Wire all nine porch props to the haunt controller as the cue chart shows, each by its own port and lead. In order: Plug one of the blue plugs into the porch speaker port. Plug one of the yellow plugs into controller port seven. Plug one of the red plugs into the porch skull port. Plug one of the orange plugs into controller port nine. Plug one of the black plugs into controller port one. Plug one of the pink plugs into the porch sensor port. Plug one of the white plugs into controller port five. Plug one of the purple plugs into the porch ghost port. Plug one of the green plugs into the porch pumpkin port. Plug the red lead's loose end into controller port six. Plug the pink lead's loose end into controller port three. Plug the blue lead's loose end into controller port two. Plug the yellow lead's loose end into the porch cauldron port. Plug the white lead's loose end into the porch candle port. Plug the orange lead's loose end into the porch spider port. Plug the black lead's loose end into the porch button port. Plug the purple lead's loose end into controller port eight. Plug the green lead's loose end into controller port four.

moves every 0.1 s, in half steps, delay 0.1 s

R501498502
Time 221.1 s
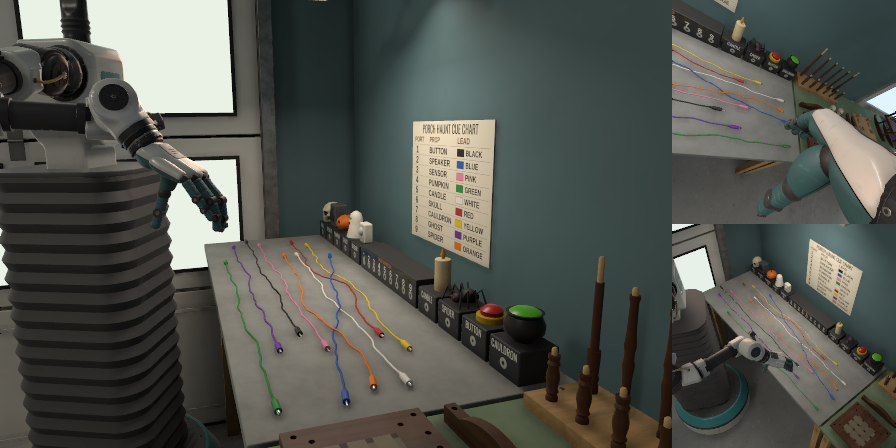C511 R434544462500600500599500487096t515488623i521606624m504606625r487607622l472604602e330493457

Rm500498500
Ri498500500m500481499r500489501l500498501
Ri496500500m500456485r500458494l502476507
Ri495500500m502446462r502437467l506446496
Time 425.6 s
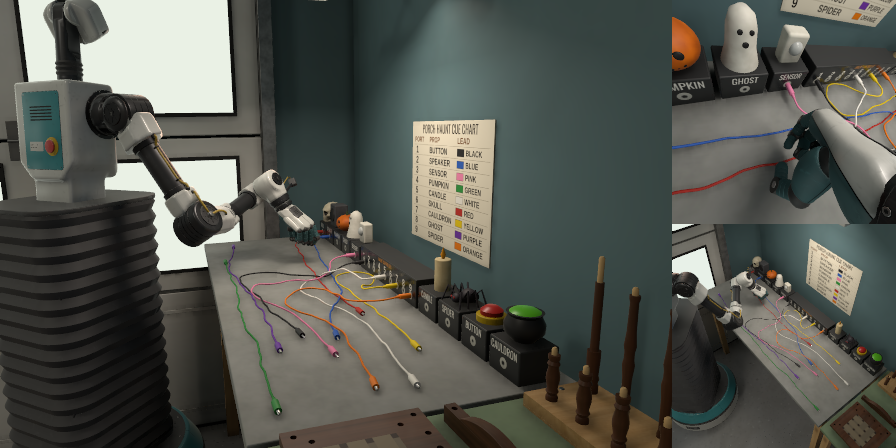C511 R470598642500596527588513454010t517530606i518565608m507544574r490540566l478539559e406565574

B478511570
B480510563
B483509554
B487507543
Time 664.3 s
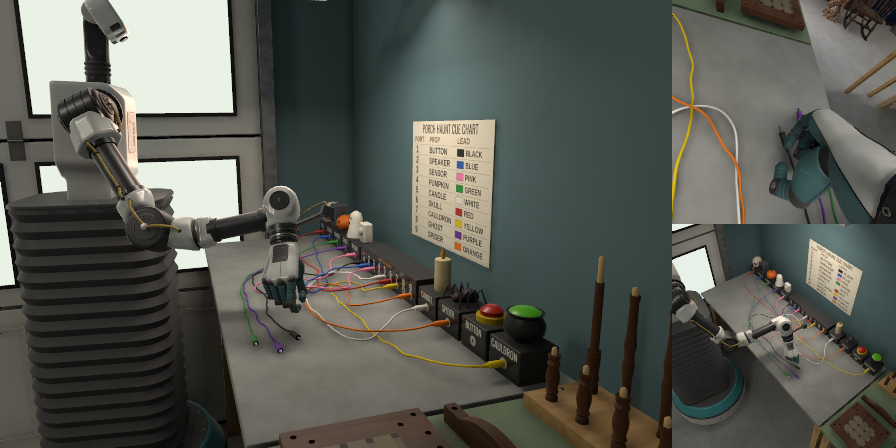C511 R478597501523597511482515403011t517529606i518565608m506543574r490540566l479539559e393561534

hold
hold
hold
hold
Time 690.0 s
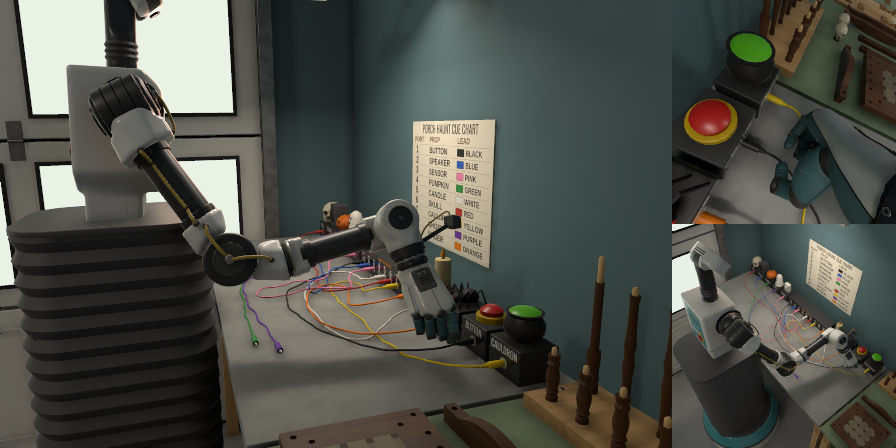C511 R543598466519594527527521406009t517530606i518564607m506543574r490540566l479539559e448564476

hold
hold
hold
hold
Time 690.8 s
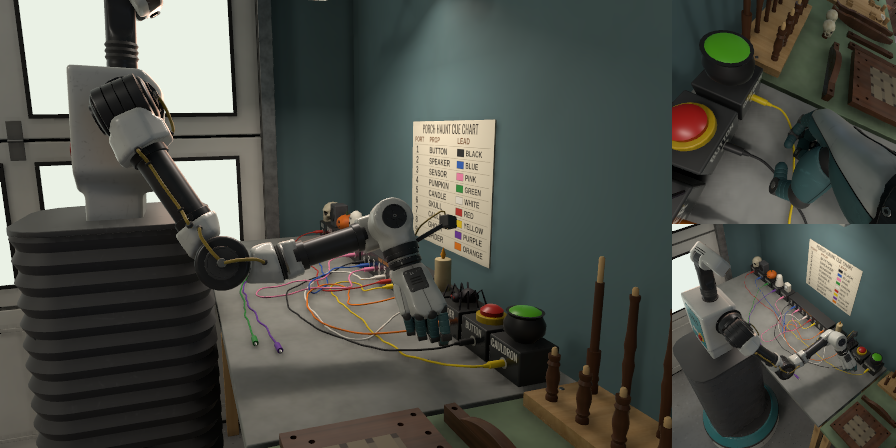C511 R540598462519595525522521405011t518529606i518566608m506544574r490540566l479539559e445565473

R451494410497534507500
R452494408498536508500
R455494413498534508500
R459496424500530507500
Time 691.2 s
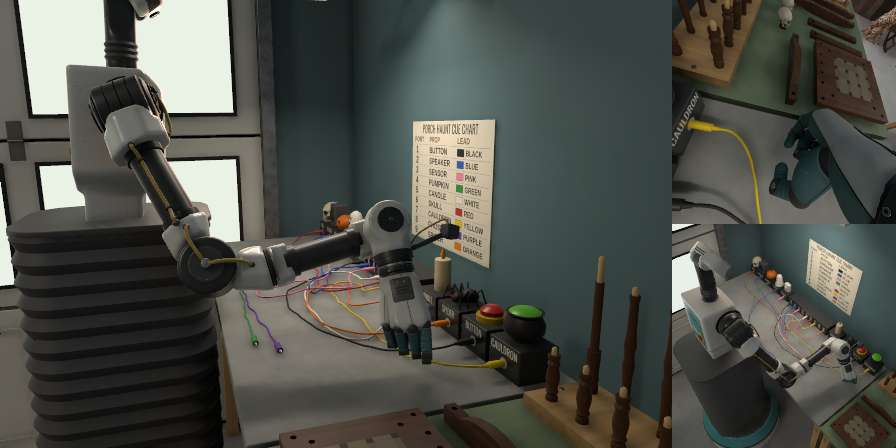C511 R531598443520596519497520402012t517528606i518566608m506544574r490540566l479539559e442563461

R468496442499522505500
R477494458499516503500
R488494479
hold
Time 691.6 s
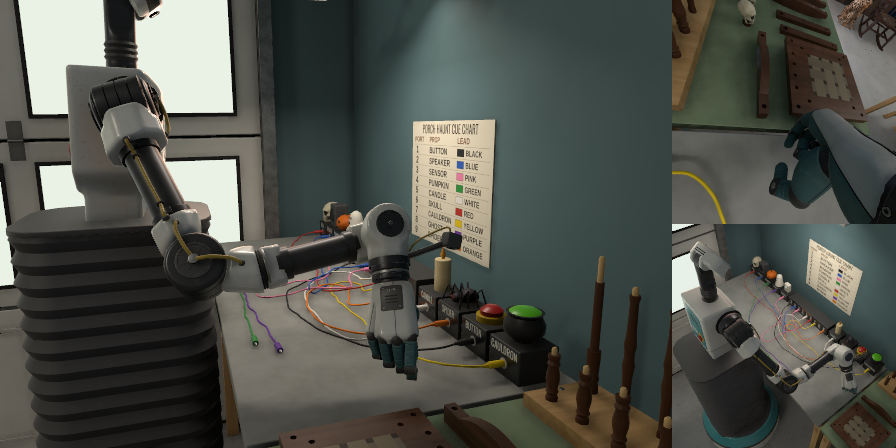C511 R526597432520597516483520403012t517528606i518566608m506544574r490540566l479539559e440560452

R497498502498500501500
hold
R498496501
B500502500
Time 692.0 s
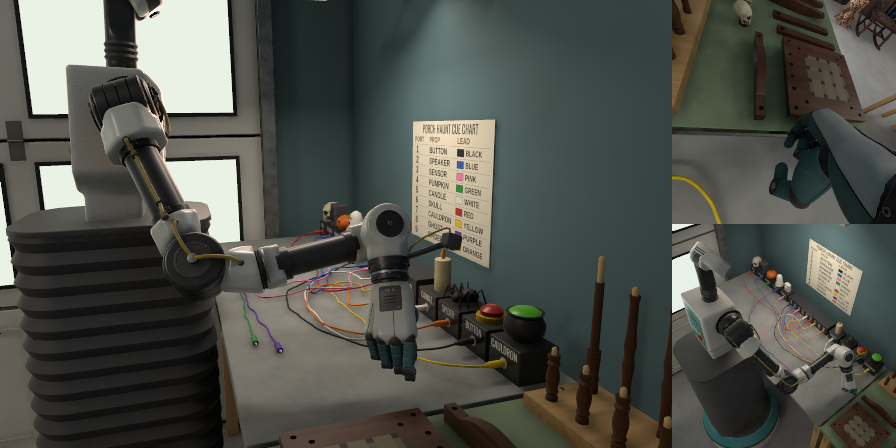C511 R525598432520597515482519403012t517528606i518566608m506544574r490540566l479539559e440560451

R498496501 B500509500
B500519500
B500530500
B499540500
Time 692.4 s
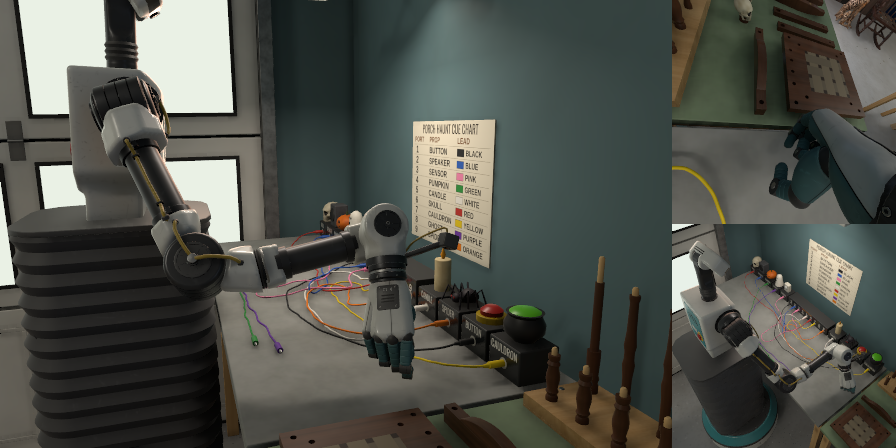C511 R524598436519597516482519403012t517528606i518566608m506544574r490540566l479539559e439560454

B499549500
B499555501
B500561501
B500566500
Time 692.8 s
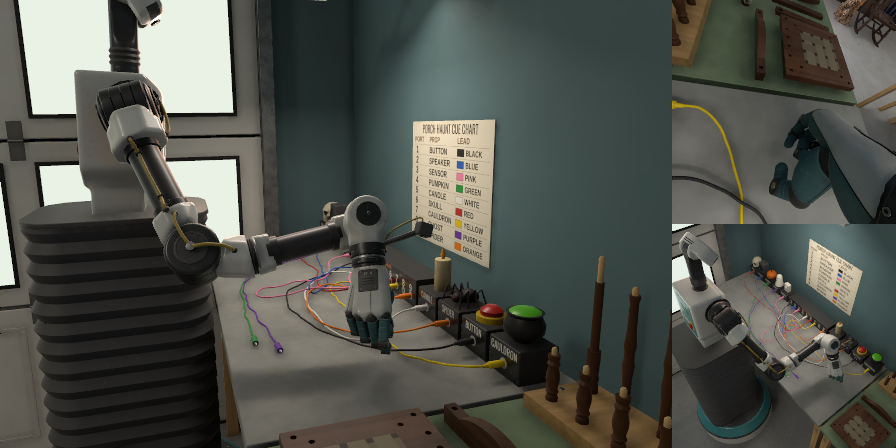C511 R517597457520597515483519403012t517528606i518566608m506544574r490540566l479539559e433560473

B499569500
B499571500
B499570501
B499569501
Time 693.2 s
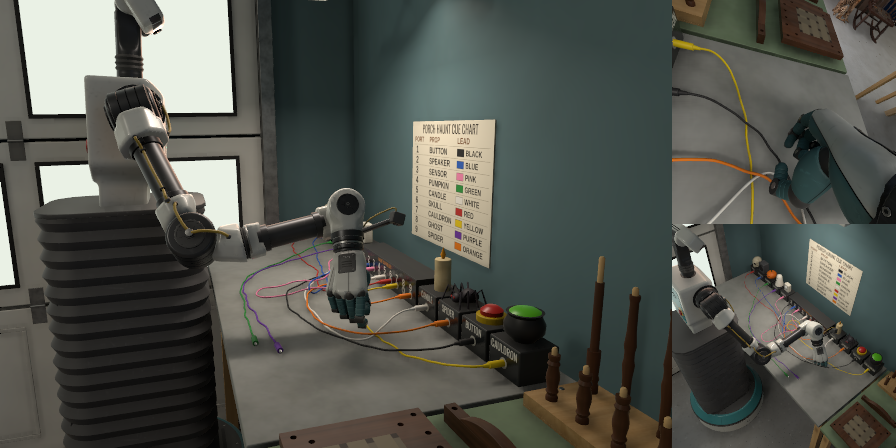C511 R509597485520597515483519403012t517528606i518566608m506544574r490540566l479539559e425560500

B499567501
B500562500
B500556500
B499548500
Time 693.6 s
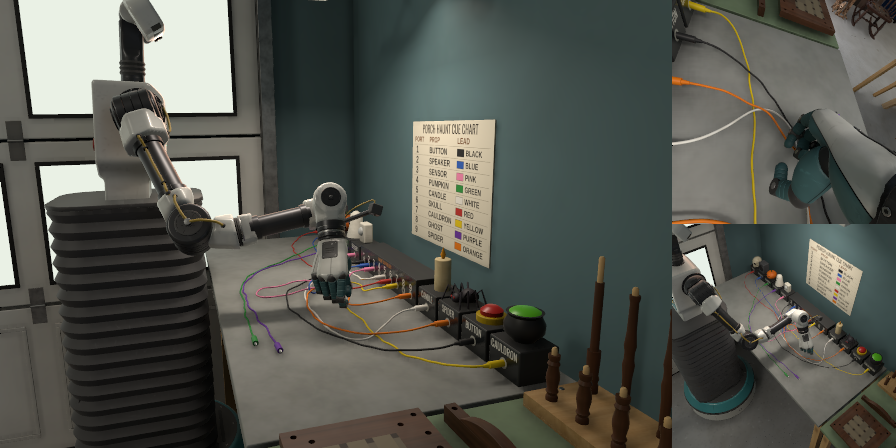C511 R501597511520597515483519403012t517528606i518566608m506544574r490540566l479539559e416560527

B499540500
B500531500
B500520500
B500510500
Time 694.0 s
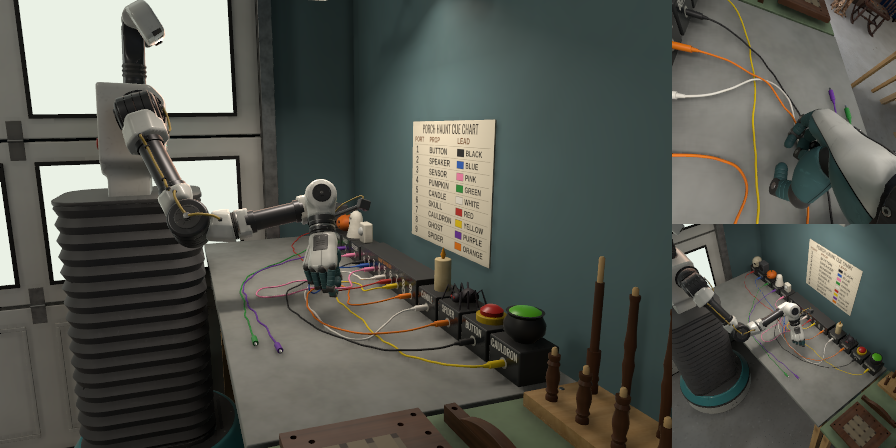C511 R496597526520597515483519403012t517528606i518566608m506544574r490540566l479539559e411560543

hold
hold
hold
hold
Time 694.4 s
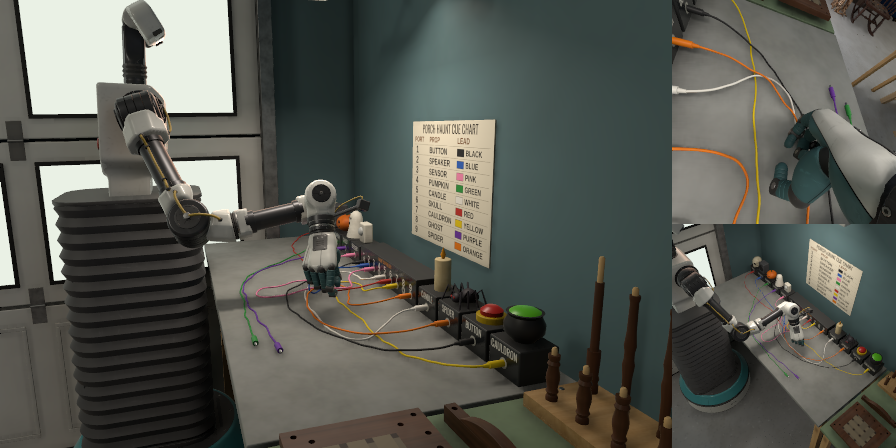C511 R496598527519597516483519403012t517528606i518566608m506544574r490540566l479539559e410560546

hold
hold
hold
hold
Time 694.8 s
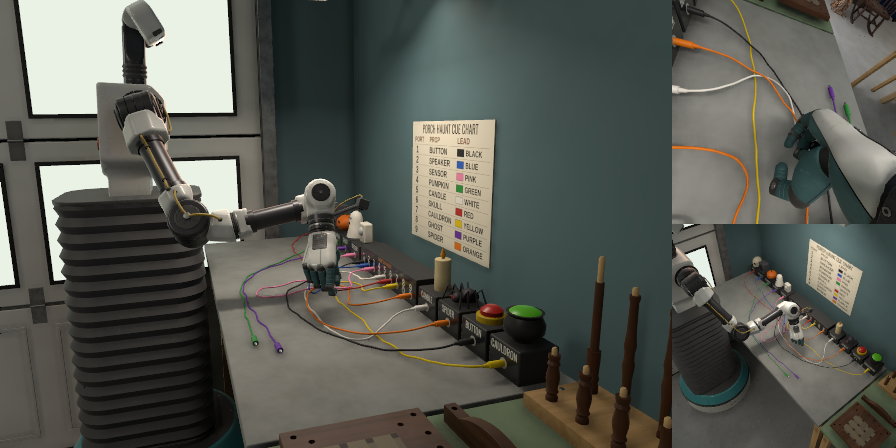C511 R496597527520597515483519403012t517528606i518566608m506544574r490540566l479539559e410560546

R489498486497506499500
R478498467496514500500
R465500446493522500500
R457502432491528501500
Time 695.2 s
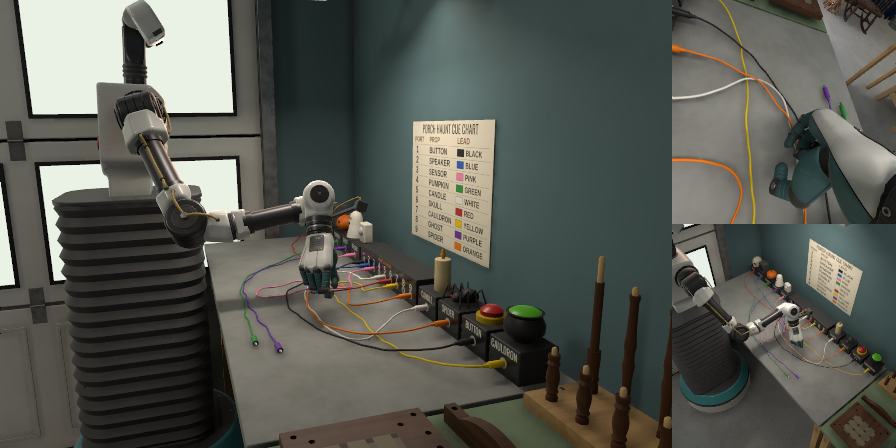C511 R493598523520597512477517404012t517528606i518566608m506544574r490540566l479539559e409560544

R452504424489532502500
R449504419489534502500
R450504416489536502500
R450504416489534502500
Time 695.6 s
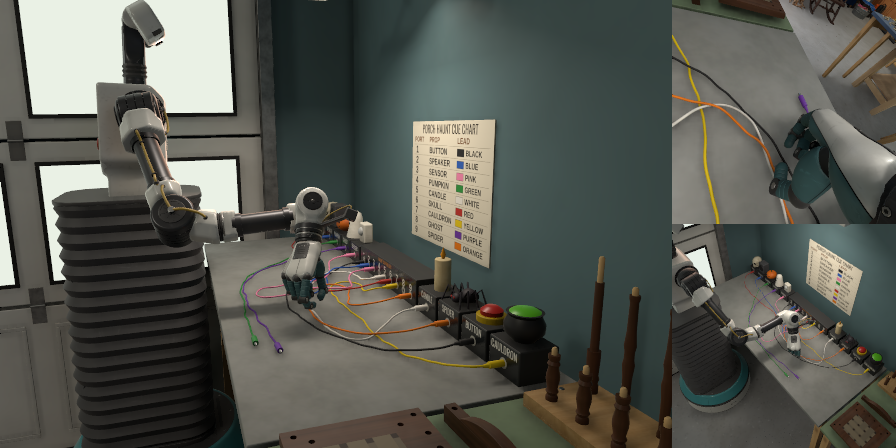C511 R485599507521598502457511410012t517528606i518566608m506544574r490540566l479539559e405556535

R450504416488536503500
R449504419488534503500
R453504426489532502500
R460502433491528501500
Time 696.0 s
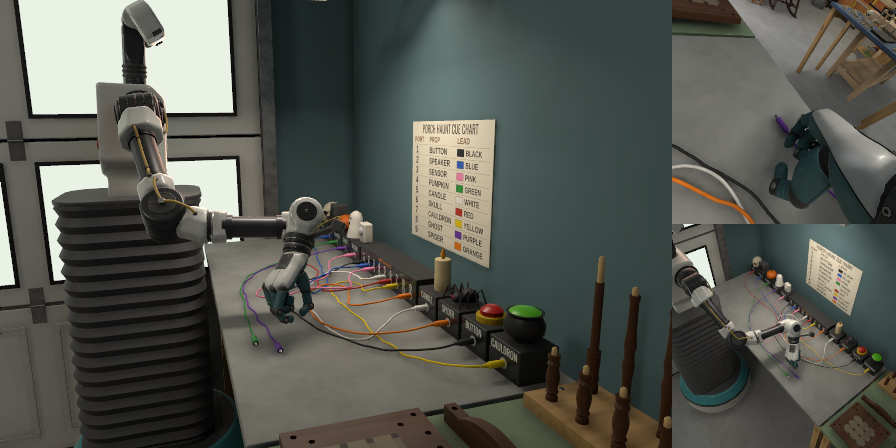C511 R476601492519598491439504421012t517528606i518566608m506544574r490540566l479539559e402551528

R467500450493522500500
R477500465494516501500
R487498482
hold
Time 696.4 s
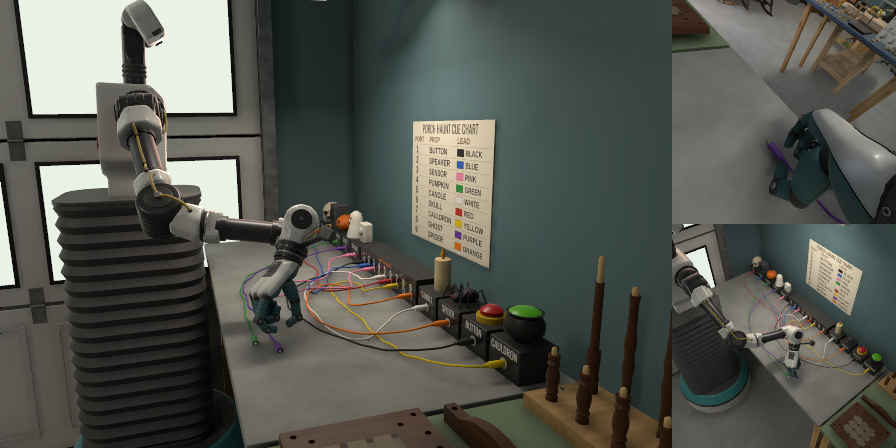C511 R470602481517597483427500431012t517528606i518566608m506544574r490540566l479539559e401548524

hold
hold
R493508492
R491518485
R490526483
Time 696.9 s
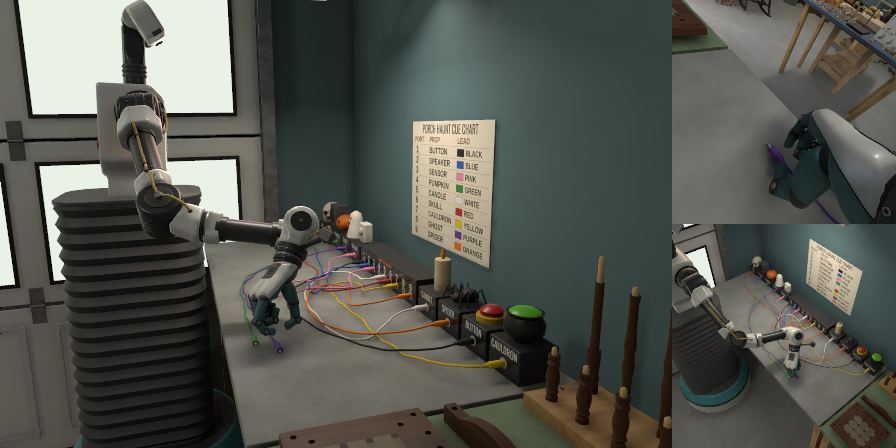C511 R469603478516597482427500432012t517528606i518566608m506544574r490540566l479539559e402548524

R494524490
R496522498
R497520502
R498516504
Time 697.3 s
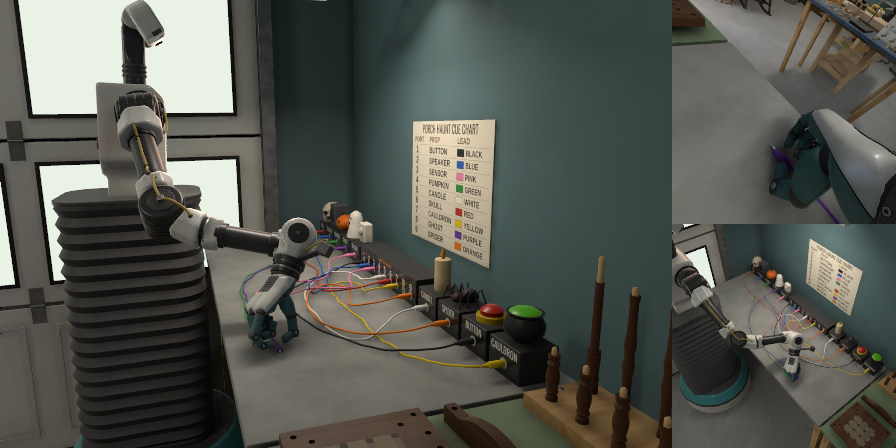C511 R468609476516597483427500432012t517528606i518566608m506544574r490540566l479539559e402550526

R499512503
R498506501
R498502501
Rt500499501
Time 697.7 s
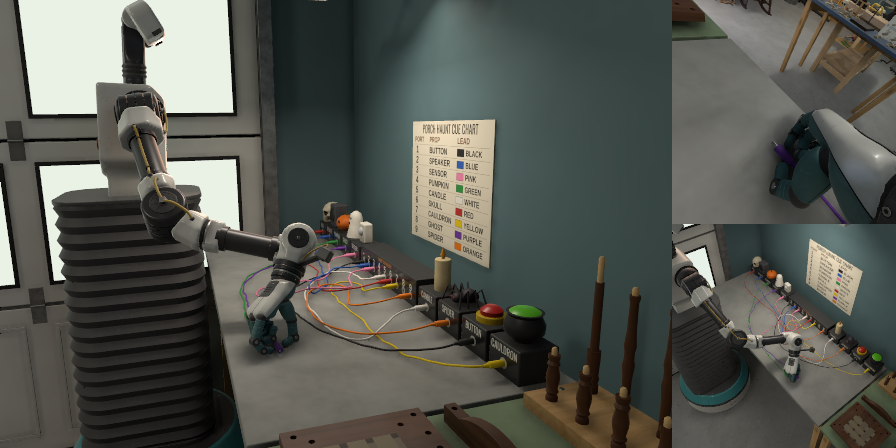C511 R468611476516597482427500432011t517529605i518566607m506544574r490540566l479539559e403551528

Ri499499501
Rt500499502
Rt500504501i500495500
Rt501504501
Rt501504500i501495500
Ri501495500
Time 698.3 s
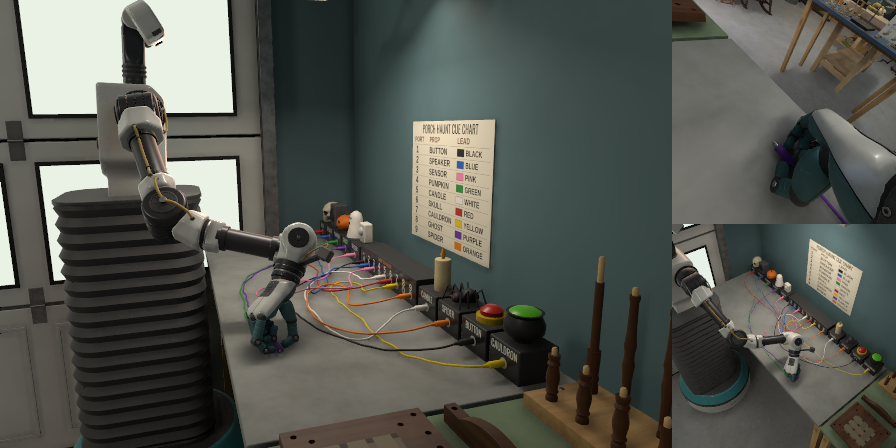C511 R469610476517597482427500432008t517531606i518563608m506544574r490540566l479539559e403551528

Ri500495500
Rt500498501i500495501
Rt500501499i500499499
Rt501506498i501496497m500500497r500501498l500500498
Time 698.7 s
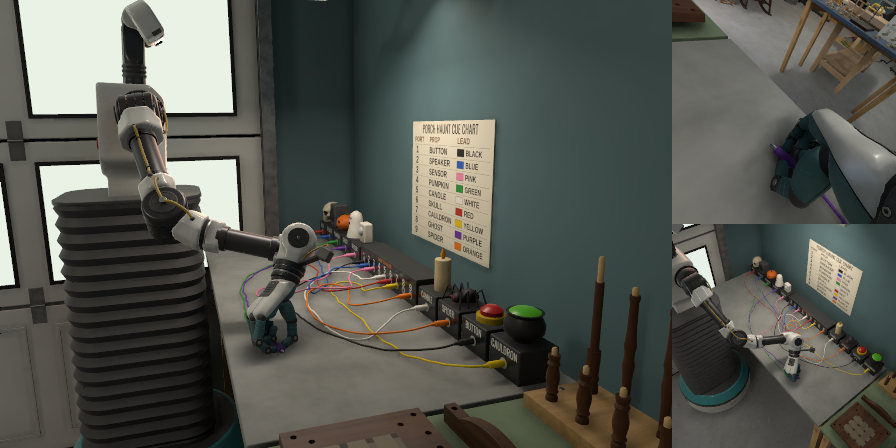C511 R468610476516597482427500432004t518532606i518558608m506544574r490540566l479539559e403551528

Rt501511495i502492495r500500497
Rm500500497r500500497l501500497
Rt501510496i502491496m500500497r500500497
Ri501491496m500500497r500500497l501501498
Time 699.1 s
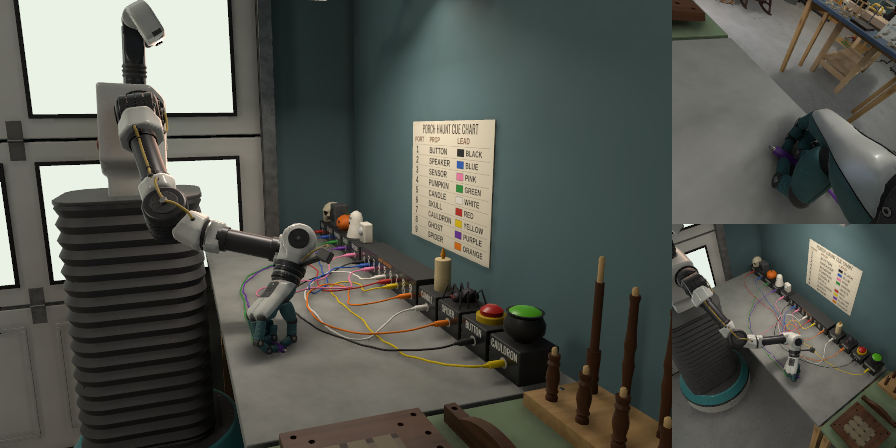C511 R468611476516597482427500432000t518535604i520556606m506544571r490540563l479539557e403551528

Ri500490496m500500497r500500497l500501498
R497500502m500500497r500500497l500500498
Rt502509496m500500497l500500498
Rm500500497r500501498l500501498
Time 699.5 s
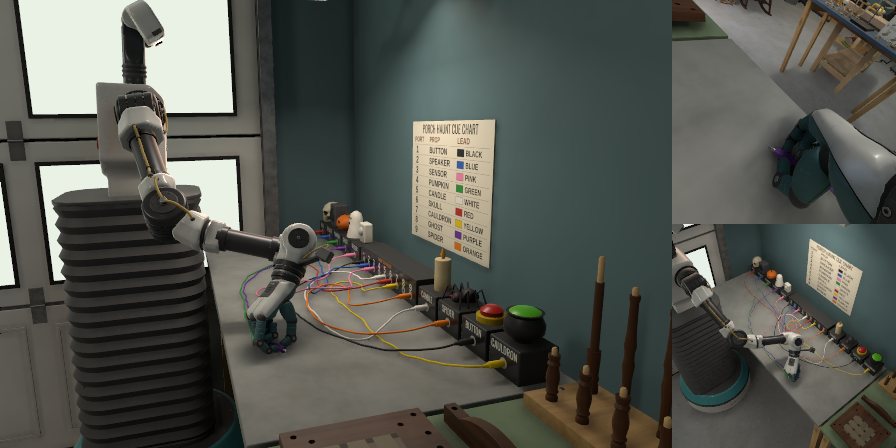C511 R468611476516597482427500432000t517535605i519556607m506544567r491540559l479540554e403551528

R497492502
R497482502m500501498r499501498l500501498
R497472502
R498466504t501506497i501493496m500501498r500501499l500501499
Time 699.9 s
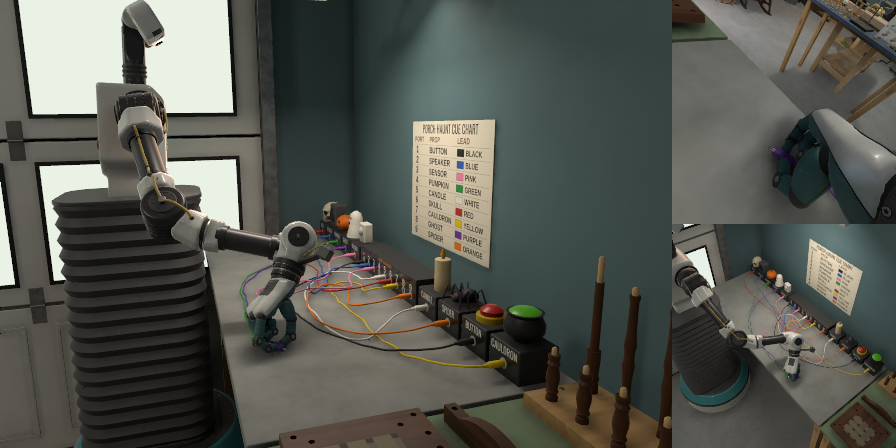C511 R468609476516597482427500432000t517535605i519556608m506544564r490541557l478541552e403551527

R499458503t501503499i501496498
R498452501r500502499
R498454501
R497462502
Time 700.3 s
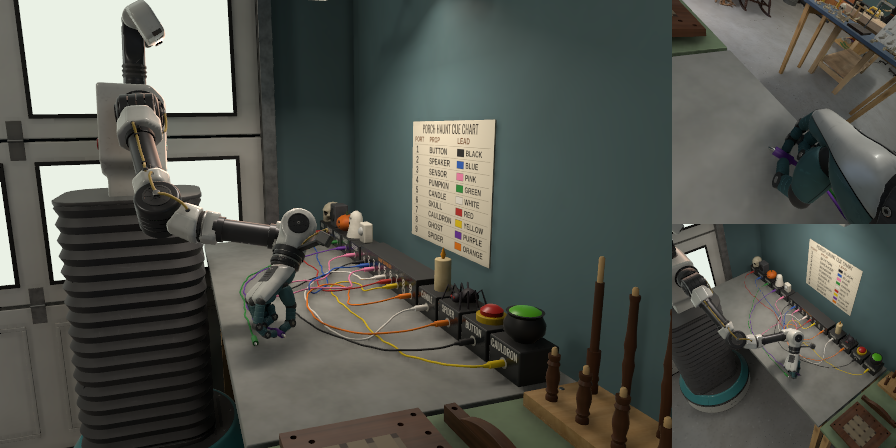C511 R468603476516597482427500432001t517535606i519557608m506545562r490542556l478542551e401547523

R497476502
hold
hold
hold
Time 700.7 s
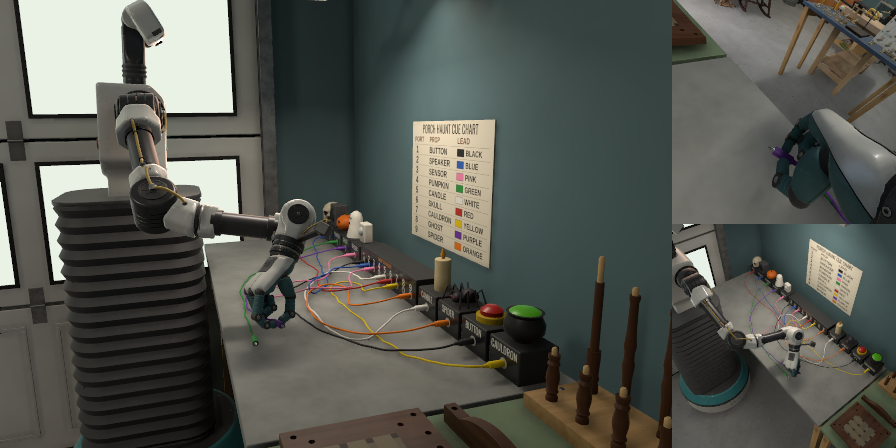C511 R468598476516597482427500432001t517535606i519557608m506545562r490543556l478542551e400544520

R510496517500492500500
R522496536502482499500
R535494554502470499500
R541494564503464501500
R545496571504462500500
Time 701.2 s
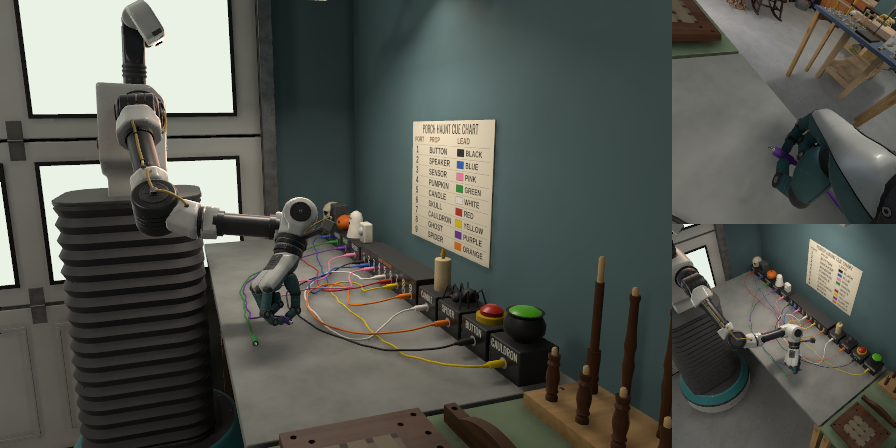C511 R472598482518597485434500425001t517535606i519557608m506545562r490543556l478542551e400546522

R545496571504462500500
R547496570503462498500
R546496568503462498500
R546496568504462500500
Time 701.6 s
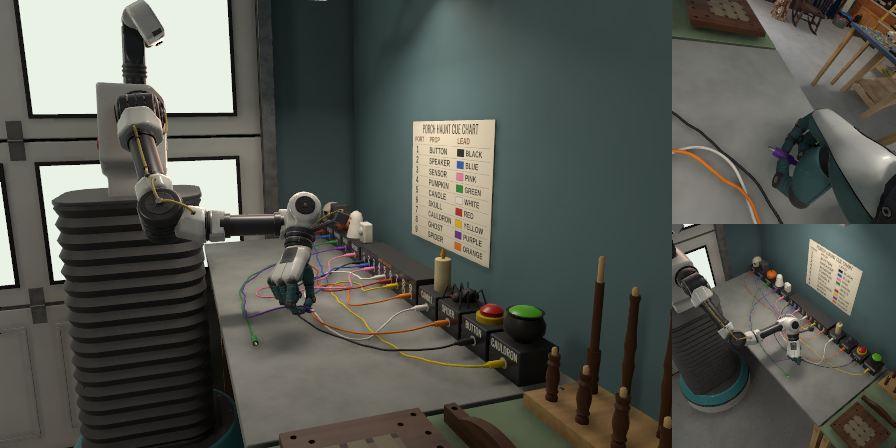C511 R481598496521598492456503410001t517535606i519557608m506545562r490543556l478542551e401552528

R546496568503460501500
R547494570502462499500
R542496566503464498500
R535496554503472498500
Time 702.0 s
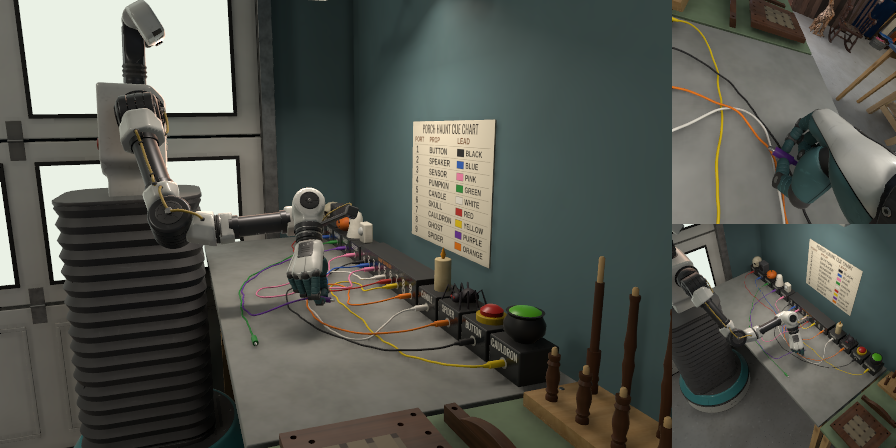C511 R490598509522598500480504402001t517535606i519557608m506545562r490543556l478542551e404557536

R525496538502478499500
R512496521
hold
R499496503
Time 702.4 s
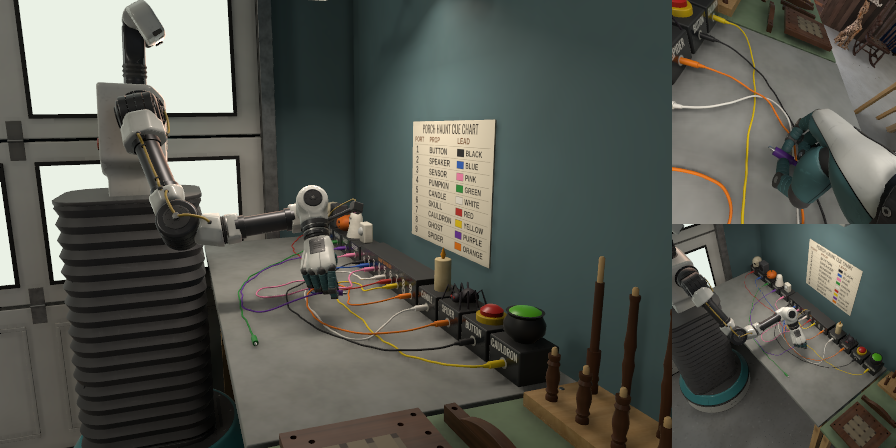C511 R496598518522598505496506400001t517535606i519557608m506545562r490543556l478542551e405560541

hold
hold
B499497504
B496490517
B492480532
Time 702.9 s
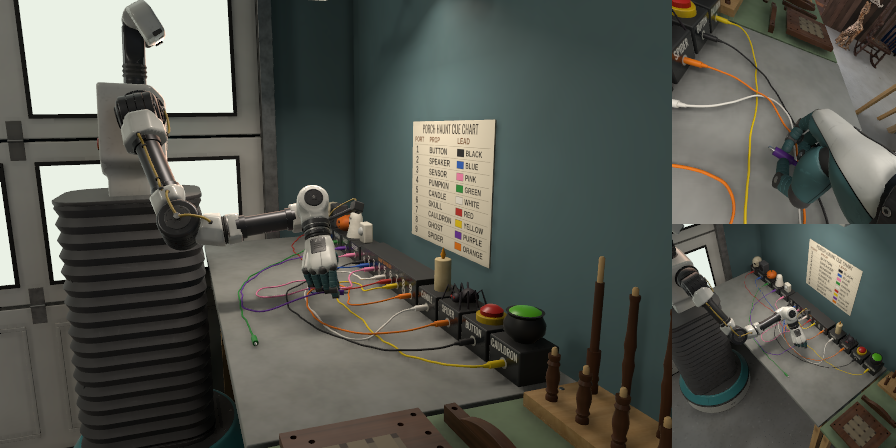C511 R497597519522597505496506400001t517535606i519557608m506545562r490543556l478542551e406560541

B490473542
B490472544
B492478535
B495488519
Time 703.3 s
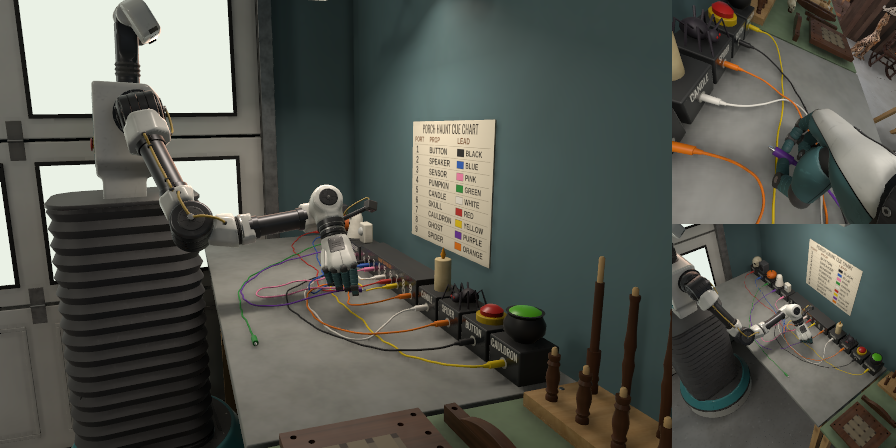C511 R508598523521597508508506401001t517535606i519557608m506545562r490543556l478542551e414560536

hold
hold
hold
hold
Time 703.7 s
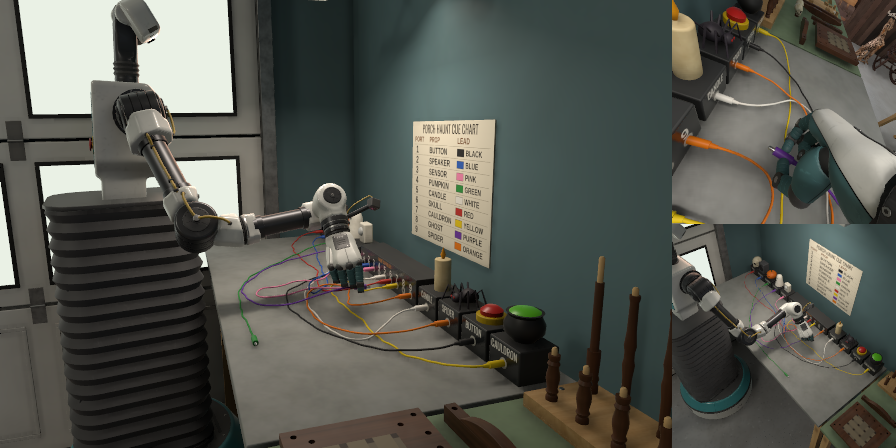C511 R509597526521597508510506401001t517535606i519557608m506545562r490543556l478542551e416560536

hold
hold
hold
hold
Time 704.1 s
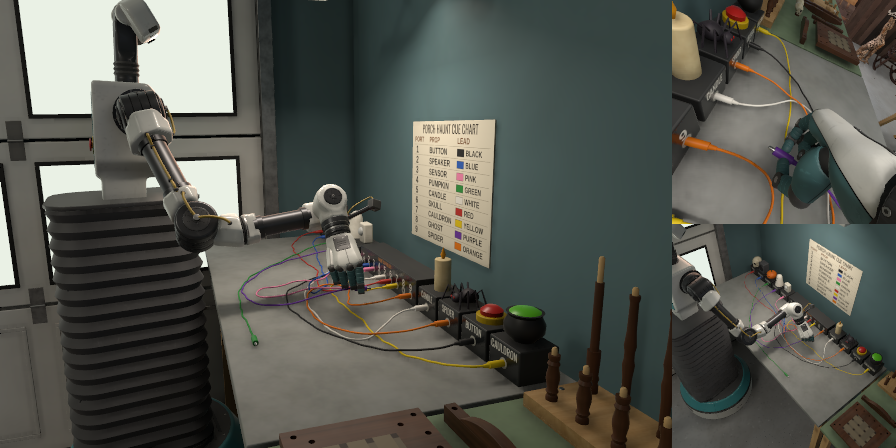C511 R509598525521597508510506401001t517535606i519557608m506545562r490543556l478542551e416560535

hold
hold
R506504522499490498500
R516512542499482498500
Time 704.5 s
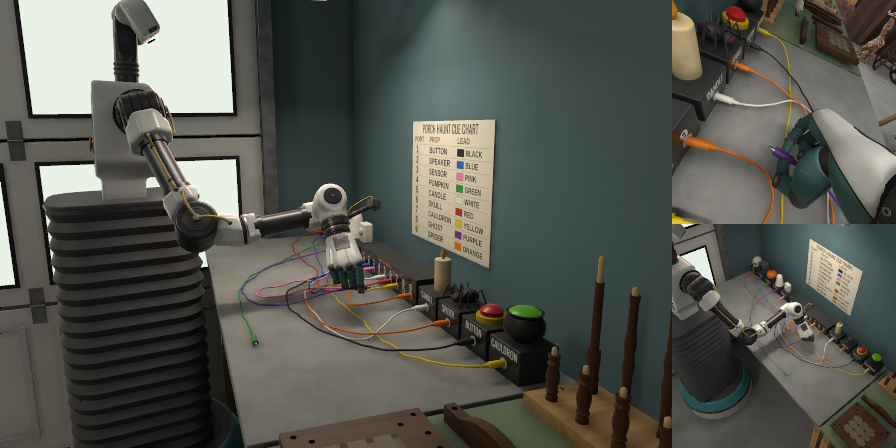C511 R509598526521597508510506401001t517535606i519557608m506545562r490543556l478542551e416560535

R526520559496474498500
R531526560496474498500
R532528549498480497500
R528526527
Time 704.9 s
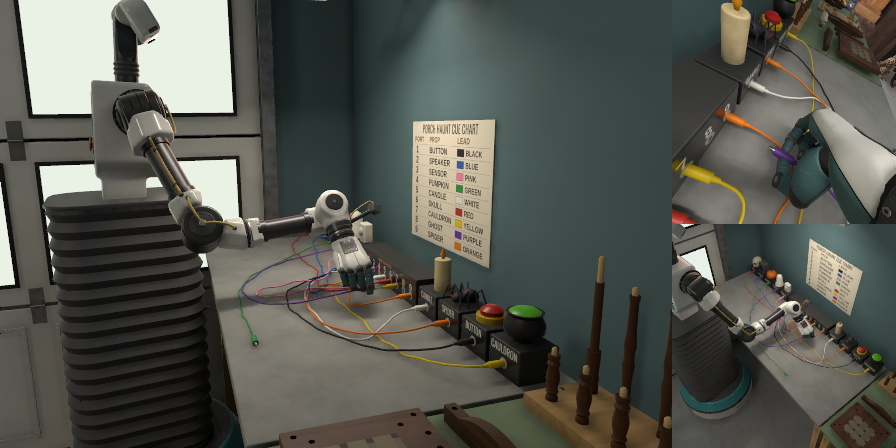C511 R515602536521597510526504404001t517535606i519557608m506545562r490543556l478542551e417563544

R516514511
hold
hold
hold
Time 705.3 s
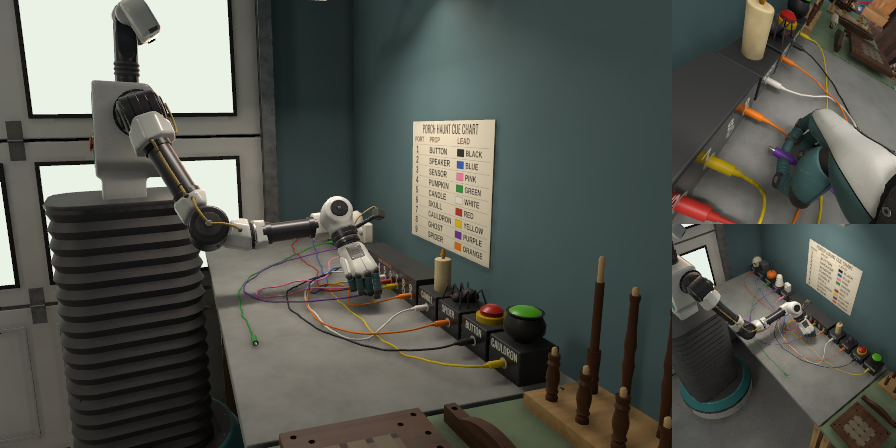C511 R518606539521597510529504404001t517535606i519557608m506545562r490543556l478542551e419564549

Rt502503499
R501498502500498500500
R516498504500494500500
R534498510498490501500
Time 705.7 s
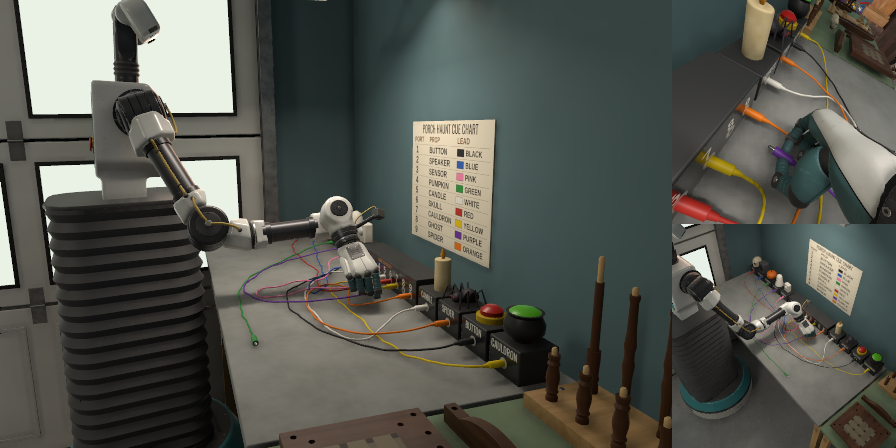C511 R518606539521597510529504404002t518534606i519557608m506545562r490543556l478542551e419564549

R543498514498488501500t501506498i501494497
R543498517500490500500
R532496511500492500500
R523496507
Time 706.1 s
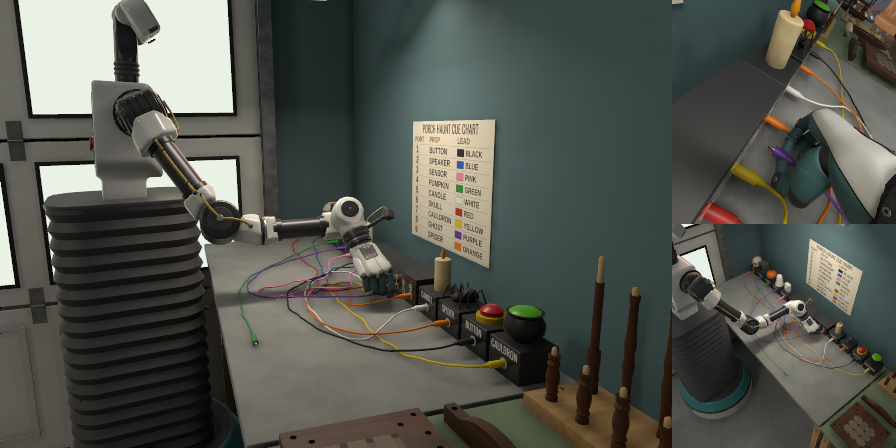C511 R526606541520597512536504407001t518534606i519556608m506545562r490543556l478542551e425561554

R515496505
R512496504
R512496504t501507497m500500501
R514498503t501508496i501494496
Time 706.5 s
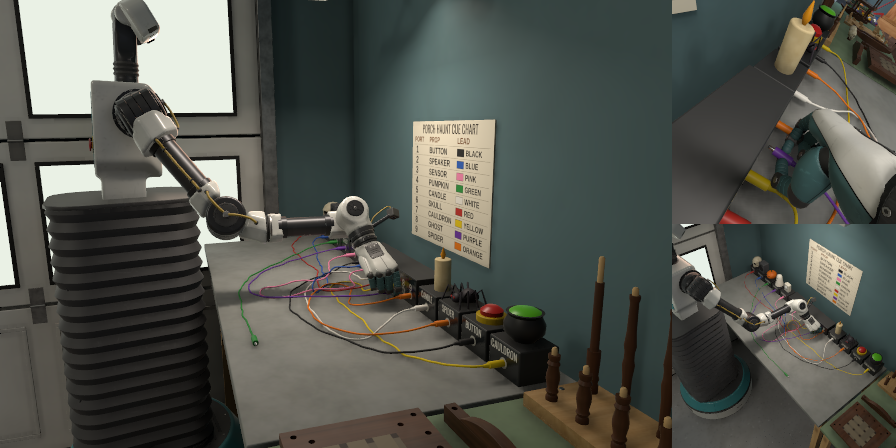C511 R529606542520597511537503407001t518534607i519556608m506545562r490543556l478542551e429559557

R511498503t501509496i501493496
R508498502t502510495i502492495
Rt503511494i502491495
R504500502t503512494i502490494
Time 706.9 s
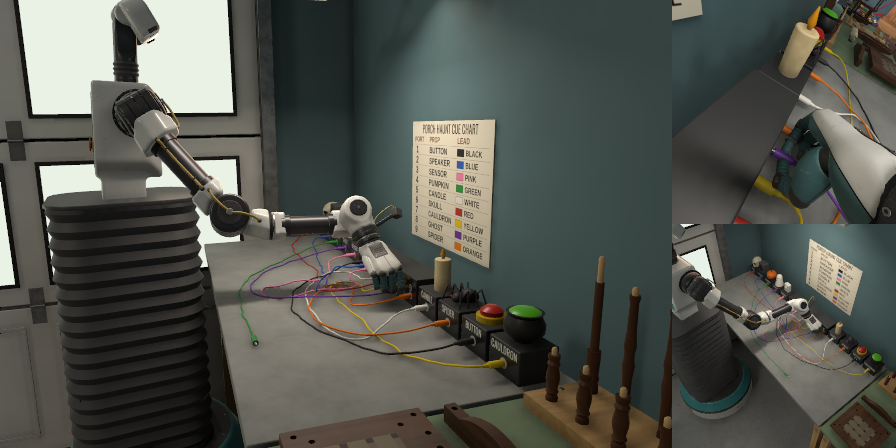C511 R531606543520597511537503407001t517534606i519555607m506545563r490543556l478542551e431558559

hold
hold
hold
Rt504518490i503484490r500500501
R501500502t505525484i505479484
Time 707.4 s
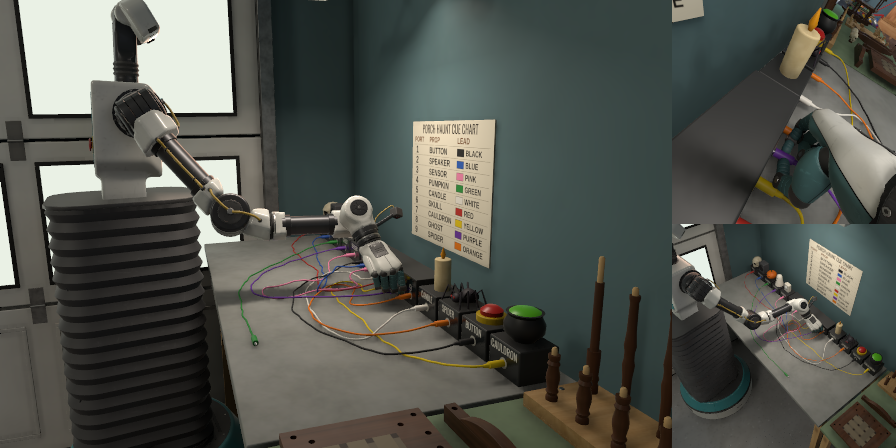C511 R531606543520597511537503407000t517535606i519555607m506545563r490543556l478542551e431558559

R504500502501506502500t505525483i505478483
R506498506501510502500t505525483r499500500
R509498507502512499500
R510498508502512499500r500500499
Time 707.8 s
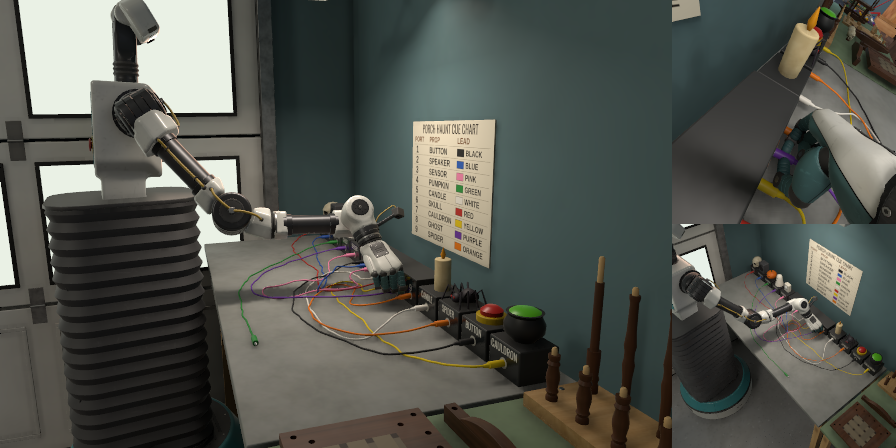C511 R532606543520598510534503406000t517536605i519555608m506545563r490543556l478542551e432557560

R512498509502510499500
R512496509502510499500
R512496509
R512494509502504499500
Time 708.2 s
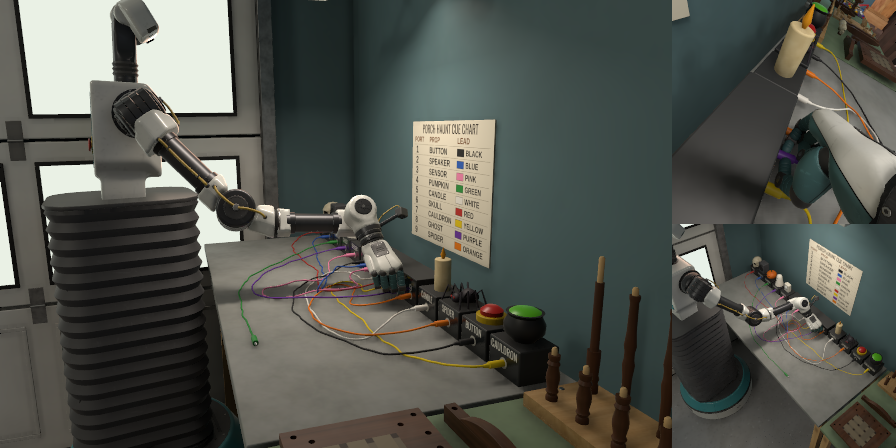C511 R532606543521597509527503404000t515536605i519556608m506545563r490543556l478542551e435555563

hold
R512496512
R513498511
R511500507t506524484i505477482
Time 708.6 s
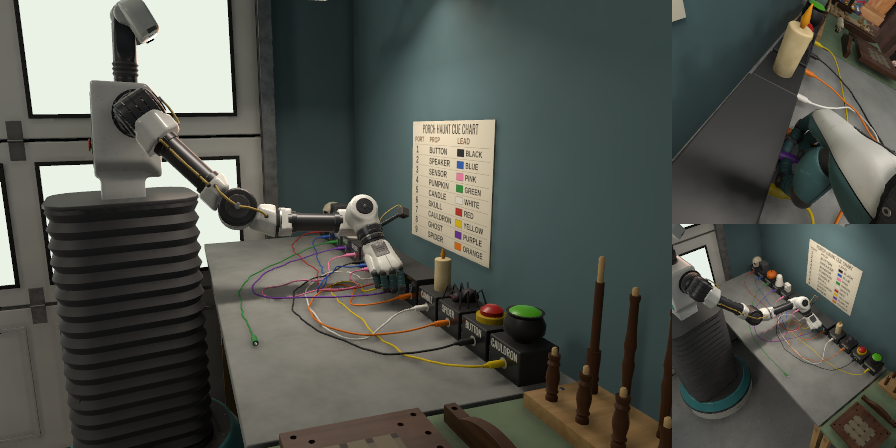C511 R533606543521597509525503403000t515537605i519556608m506545563r490543556l478542551e435555564

R510498505
hold
R510496505
R511496507
